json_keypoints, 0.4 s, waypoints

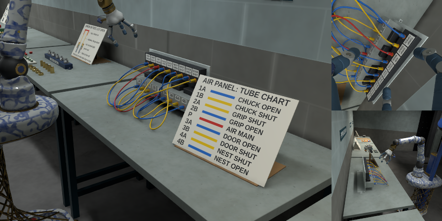R 602 28 352, 51 0 -86, 86 -1 51, 103, tips 0 -60 146, 52 30 147, -51 30 147. Base. Camera -236 -1452 609, 56 75 -36, 81 -59 2
{"arm": {"points": [540.2, 27.9, 455.1, 549.1, 27.8, 320.6, 654.7, 27.2, 383.9], "thumb": [0.0, -59.7, 146.5], "index": [51.8, 29.5, 146.7], "middle": [-51.4, 29.7, 146.7]}, "base": [0.0, 0.0, 0.000]}

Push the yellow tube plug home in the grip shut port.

{"done": true}
